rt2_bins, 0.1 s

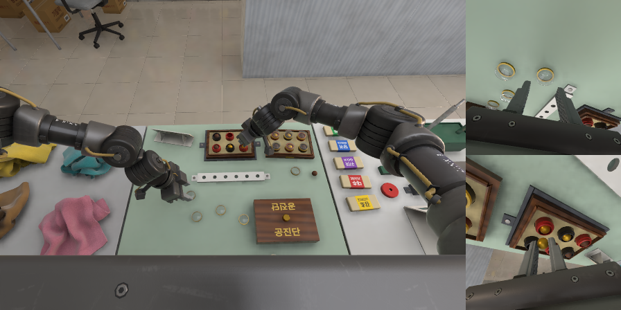R 603 -44 61, 31 29 -90, -69 73 0, 19. L 396 154 51, 9 -33 -94, 97 26 0, 46. Base. Head 0 58. Camera 119 0 722, 53 0 -85, 0 -100 0

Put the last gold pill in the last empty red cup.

0 137 139 128 129 127 125 214 128 128 128 128 128 128 149 128 128 128 128 128
